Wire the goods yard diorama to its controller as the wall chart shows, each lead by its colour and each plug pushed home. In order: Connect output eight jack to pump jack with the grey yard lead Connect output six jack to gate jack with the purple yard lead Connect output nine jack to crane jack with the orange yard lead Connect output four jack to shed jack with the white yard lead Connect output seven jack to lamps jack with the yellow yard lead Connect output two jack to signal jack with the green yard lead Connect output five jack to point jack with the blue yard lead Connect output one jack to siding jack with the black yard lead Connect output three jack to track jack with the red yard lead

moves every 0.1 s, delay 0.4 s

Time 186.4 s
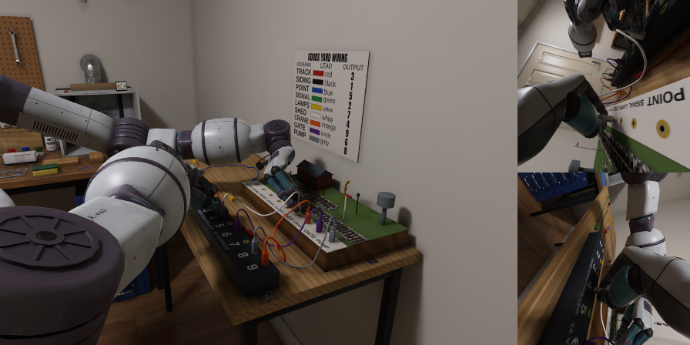C519 R475588456568569526472492596000t523544653i524569655m509556578e458538305 L524586454550568446545533583000t514453651i524431655m509444579e403559502

R500505501t504525491i505475490 L501504499t510471489i506532485
R500505500t501509497i501491497 L501505499t509480493i504522490m500500502
Rt501500500i500501500 Lt508498499i501503497m500501509
Rt501499500 Lt507510502i498489500m500501507
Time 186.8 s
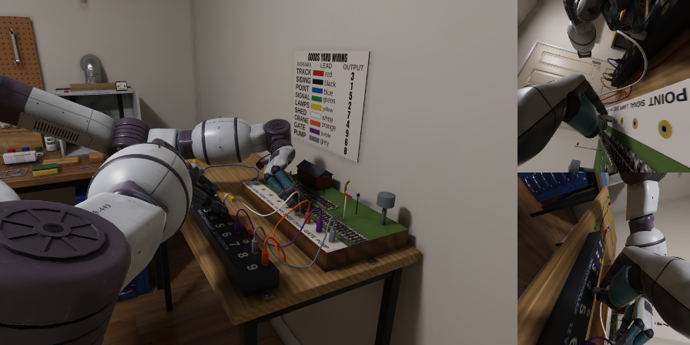C519 R475588456568569525472492596000t523544653i524569655m509556578e458538305 L524586454550568446545533583000t515454651i525431655m509444579e404559502

Rt502499500 Lt508512502i499487500m500501510
Rt501499500i500500499 Lt506512502i498487501m500500507
Rt501498500i500502500 Lt502506501i499494501
Rt500494500i499508500m500498503 Li500500501
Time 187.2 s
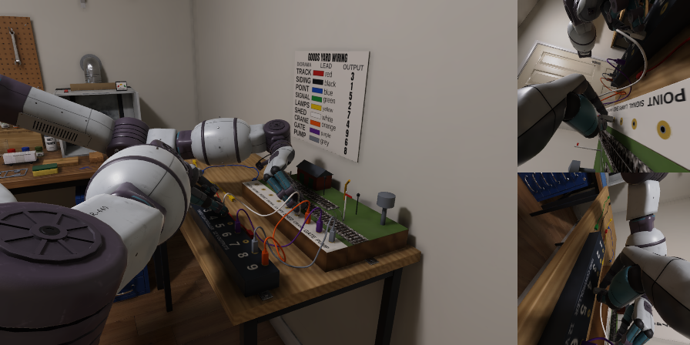C519 R475589456568569526472492596001t522542653i524571655m509556578e457538305 L524586454550567446546533583000t515455651i525430654m509445584e404559502

Rt499491500i498512500m500499504 Li500502500
Rt499494500i499508500m500499509
Rt499498500m500500506
Rm500497506
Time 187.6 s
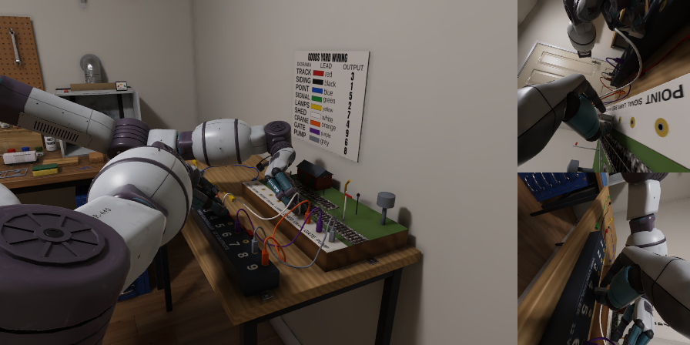C519 R475589456568569526472492596004t523540653i524573655m509556579e457538305 L525587454550567446546533583014t521465653i523416655m509446592e404559501

Ri500499500m500499505
hold
Lt502503500
Rm499501502
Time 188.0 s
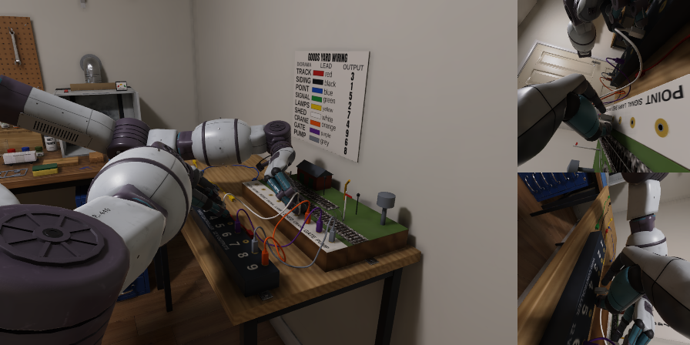C519 R475590456568569526472492596014t522534653i523582655m509554587e457538305 L525587454550567446546533583012t521465653i523419655m509446593e404559501

hold
L500500500501500500500t501500501i500502500
Rm500501501 L499497500505500497500t501499500
L499493500510500494500t501490498i501511497m500500498e493499515
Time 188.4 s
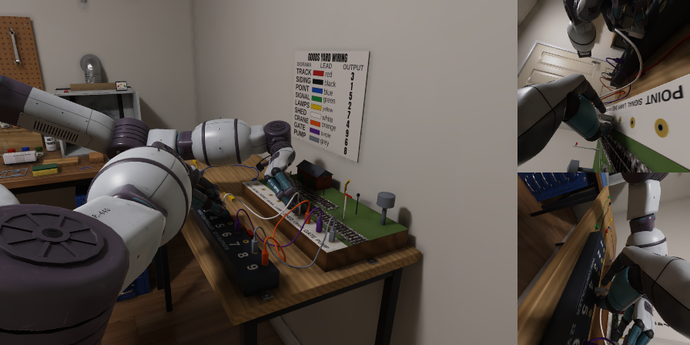C519 R475590456568569526472492596013t522534653i523581655m509554592e457538305 L525587454550567446546533583013t521466653i523419655m509446593e404559501

L498491500512500493500t501480494i503520494m500501496
L498490500512500492500t501480494i503519494
L498490500512500492500t500506502i499493502m499500502
L498489501512500493500t499508503i499490503m500500503
L498491501507500496500t500496499i501504499m500499502
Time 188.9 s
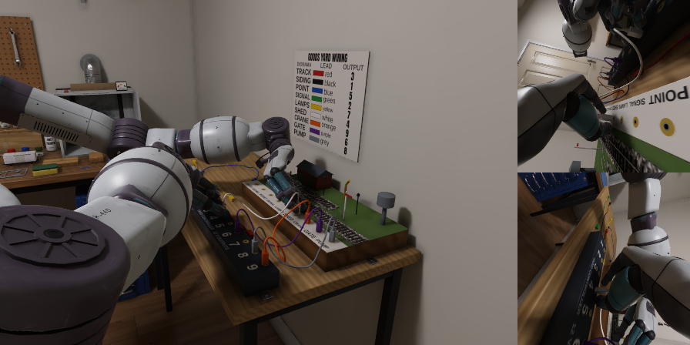C519 R475590456568569526472492596013t522534653i523581655m508554593e458539305 L525585454554570453547521586005t522461652i524425653m509446592e401559506

Lt502480494i504521493m500500497
L500502500500500500500t504467487i506533486m500500496
Lt499504502i498492502m500500502
L500501500t500497500i500502500m500500502
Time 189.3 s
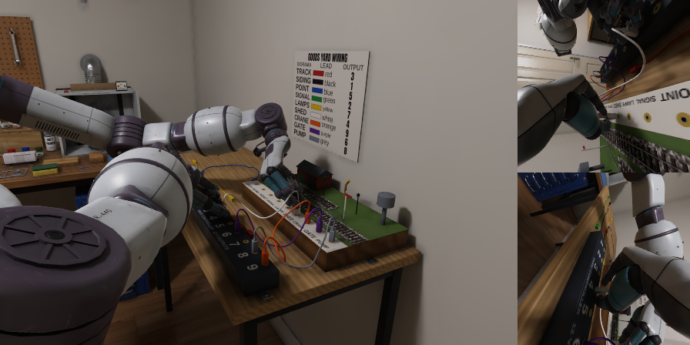C519 R475589456568569526472492596013t522534653i523581655m508555593e458539305 L524581455562571465548501588007t522462653i524422655m509446592e399558511

Lt501485495i502514495m500500499
Lt503479492i504521492m500500496
Lt502483494i503517494
L501502500i503517493m500500496
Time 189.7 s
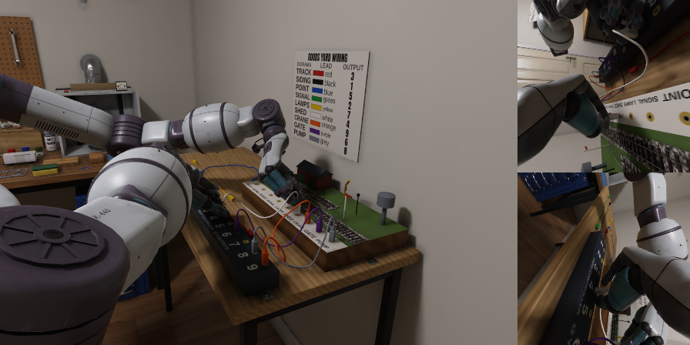C519 R475590456568569526472492596013t522534653i523581655m508555593e458539305 L524581455562571466548500588000t522453651i525430653m509446591e399558511

L501505501t502480492i503520492m500500496
L500507501t502483494i503516494m500500496
L500509501t501487496i502513496m500500496
L501511501t501491497i501508497m500499498
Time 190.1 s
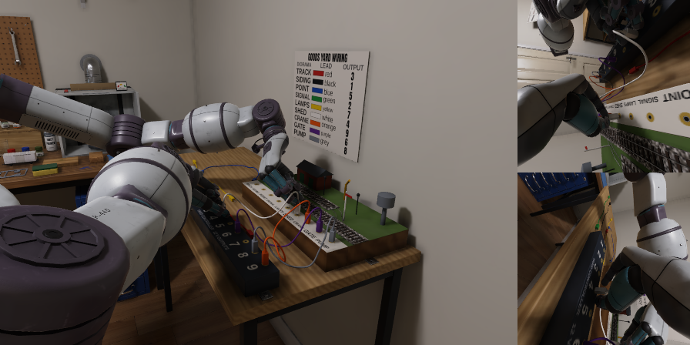C519 R475590456568569526472492596013t522534653i523581655m508555593e458539305 L524581454562571466548501588000t522452651i525432653m509446588e399558511

L502513501t501496499i500505499m500499500
L502514501t501499500i500502500m500500503
L502513501
L502514501m500500504
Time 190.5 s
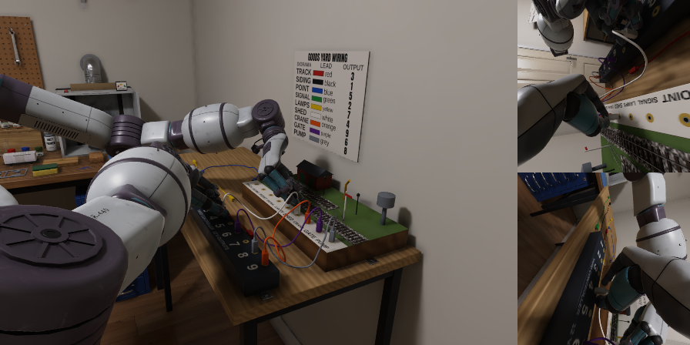C519 R475589456568569526472492596013t522534653i523581655m508555593e457539305 L524582455562570465548501588000t521451652i525432654m509446583e399559511

Lt502497500m500500503
L503509500501500501500
L503502500
L503498500t503498500i501504499m500500501
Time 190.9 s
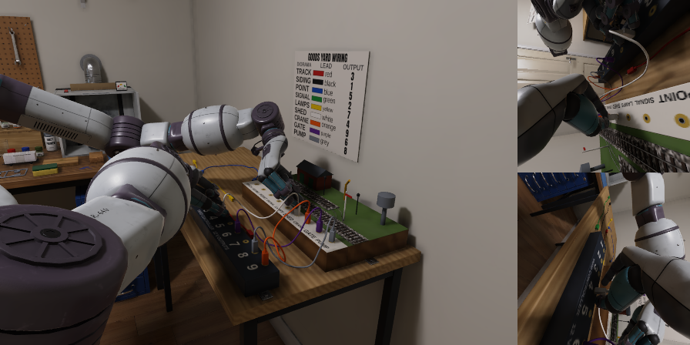C519 R475589456568569526472492596013t522534653i523581655m508555593e457539305 L523583455562570465548501588000t520453652i525431654m509446585e398559510

L502498500t502504500i500499499m500500503
Lt501510501i499492500m500500505
Lt500512501i499490500
Li499491500
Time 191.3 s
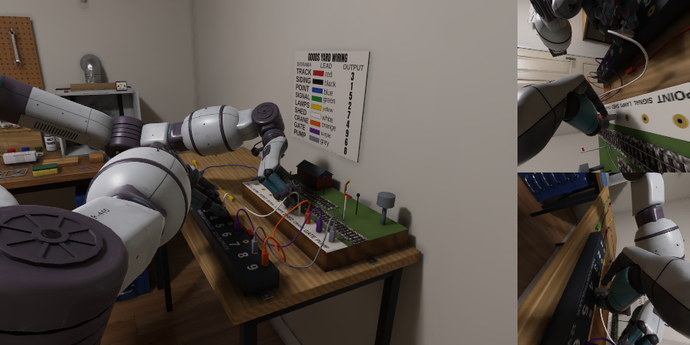C519 R475590456568569526472492596013t522534653i523581655m508555593e458539305 L524583455562571466548501588000t520453653i524428655m509446588e399559511

Lt500505500
hold
hold
hold
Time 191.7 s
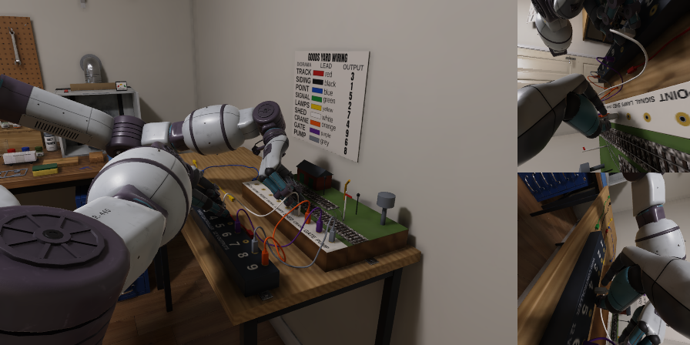C519 R475590456568569526472492596013t522534653i523581655m508555593e458539305 L524583455562571466548500588009t521463654i523421655m509446592e399559510

hold
L500504500
L500507500
L500509499
L500508500
L500506500
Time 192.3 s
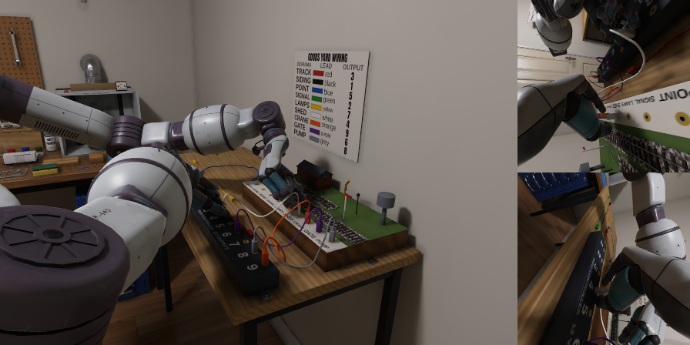C519 R475590456568569526472492596013t522534653i523581655m508555593e458539305 L524583455562571466548500588013t521465653i523418654m509446593e399559510

hold
hold
hold
Lm499500501
